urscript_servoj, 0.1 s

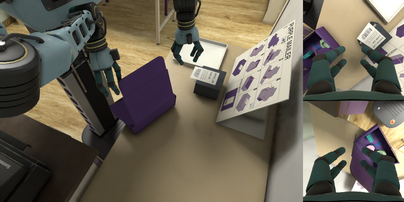R joints 87 18 -117 138 56 -94 -1, 272 -80 1043, 34 -18 -92, -53 77 -35, 36, tips 19 -26 131, 19 26 131, -19 26 131, -19 -26 131. L joints 60 66 -88 126 56 -72 -69, 382 219 998, 16 -2 -99, 70 71 10, 36, tips 19 26 131, 19 -27 131, -19 -26 132, -19 26 131. Torso joints 879. Base. Camera 626 -309 1535, -36 43 -83, 80 59 -5
servoj([1.5194, 0.3059, -2.0398, 2.4155, 0.9841, -1.6489, -0.0110]) # right
rq_move(172) # right
set_thumb([0.019, -0.026, 0.131]) # right
set_index([0.019, 0.026, 0.131]) # right
set_middle([-0.019, 0.026, 0.131]) # right
set_ring([-0.019, -0.026, 0.131]) # right
servoj([1.0435, 1.1456, -1.5441, 2.2043, 0.9744, -1.2488, -1.2036]) # left
rq_move(172) # left
set_thumb([0.019, 0.026, 0.131]) # left
set_index([0.019, -0.027, 0.131]) # left
set_middle([-0.019, -0.026, 0.132]) # left
set_ring([-0.019, 0.026, 0.131]) # left
set_torso([0.879])
set_base([0.000, 0.000, 0.0000])

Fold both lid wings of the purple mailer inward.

servoj([1.4244, 0.3303, -2.0180, 2.4143, 0.9513, -1.6866, 0.2760]) # right
set_index([0.019, 0.027, 0.131]) # right
servoj([1.0016, 1.1794, -1.5226, 2.2979, 1.0231, -1.3278, -0.8802]) # left
rq_move(171) # left
set_index([0.019, -0.026, 0.131]) # left
set_base([0.000, 0.000, -0.0002])
